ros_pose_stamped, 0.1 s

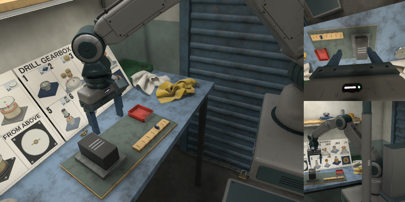R 553 308 167, 0 0 -100, 19 98 0, 80. Base. Camera 197 680 557, 41 -72 -56, -89 -45 -7
pose: {position: {x: 0.5530, y: 0.3079, z: 0.1669}, orientation: {x: -0.096, y: -0.995, z: 0.001, w: 0.001}}
gripper: {position: 0.0802}
base: {forward: 0.0000, left: 0.0000, turn_left: 0.000}

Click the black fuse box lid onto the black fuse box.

pose: {position: {x: 0.5387, y: 0.3006, z: 0.1776}, orientation: {x: -0.096, y: -0.995, z: 0.003, w: 0.004}}
